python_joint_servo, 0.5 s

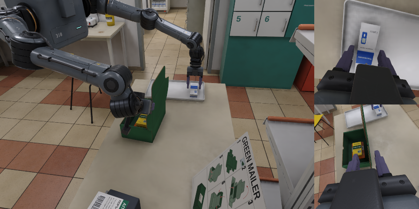R joints 88 31 -106 46 -64 65 16, 615 -201 244, -14 81 -57, 99 16 0, 40. L joints 75 22 -111 24 -58 31 28, 643 344 39, 7 -25 -97, -96 -29 0, 62. Torso joints 489. Base. Camera 963 -779 722, -38 72 -58, 90 44 -3
right.servo_j([1.545, 0.540, -1.850, 0.796, -1.119, 1.137, 0.275])
right.gripper.move(0.040)
left.servo_j([1.312, 0.390, -1.943, 0.427, -1.014, 0.543, 0.495])
left.gripper.move(0.062)
torso.move(0.489)
base.move(0.000, 0.000, 0.000)

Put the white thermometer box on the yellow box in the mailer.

right.servo_j([1.544, 0.541, -1.849, 0.797, -1.119, 1.136, 0.275])
left.servo_j([1.277, 0.337, -2.019, 0.338, -0.953, 0.621, 0.526])
left.gripper.move(0.038)
